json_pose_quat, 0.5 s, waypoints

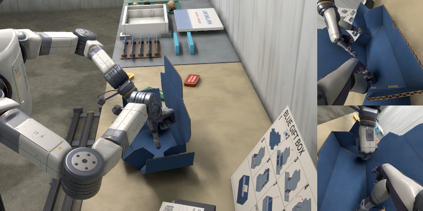R 560 -52 83, 21 1 -98, 36 93 9, 71, tips 16 -12 123, 16 104 124, 6 44 74, -10 41 66, -22 39 61. L 534 96 37, 36 19 -91, -48 88 -1, 0, tips 9 -38 124, 20 -44 123, 3 -51 125, -13 -52 122, -32 -52 110. Base. Camera 419 -1236 843, 10 87 -48, 99 -13 -4
{"right": {"position": [0.560, -0.052, 0.083], "rotation": [0.102, 0.186, 0.977, 0.025], "gripper": 0.071, "thumb": [0.016, -0.012, 0.123], "index": [0.016, 0.104, 0.124], "middle": [0.006, 0.044, 0.074], "ring": [-0.010, 0.041, 0.066], "little": [-0.022, 0.039, 0.061]}, "left": {"position": [0.534, 0.096, 0.037], "rotation": [0.203, -0.242, 0.948, 0.047], "gripper": 0.000, "thumb": [0.009, -0.038, 0.124], "index": [0.020, -0.044, 0.123], "middle": [0.003, -0.051, 0.125], "ring": [-0.013, -0.052, 0.122], "little": [-0.032, -0.052, 0.110]}, "base": [0.000, 0.000, 0.000]}

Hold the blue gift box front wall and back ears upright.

{"right": {"position": [0.520, -0.079, 0.092], "rotation": [0.023, 0.463, 0.880, 0.104], "gripper": 0.070, "thumb": [0.015, -0.012, 0.123], "index": [0.015, 0.105, 0.124], "middle": [0.006, 0.043, 0.074], "ring": [-0.009, 0.040, 0.066], "little": [-0.022, 0.039, 0.060]}, "left": {"position": [0.535, 0.101, 0.020], "rotation": [0.193, -0.248, 0.948, 0.051], "thumb": [0.020, -0.068, 0.109], "index": [0.020, -0.036, 0.118], "middle": [0.004, -0.045, 0.121], "ring": [-0.012, -0.046, 0.120], "little": [-0.027, -0.048, 0.109]}}
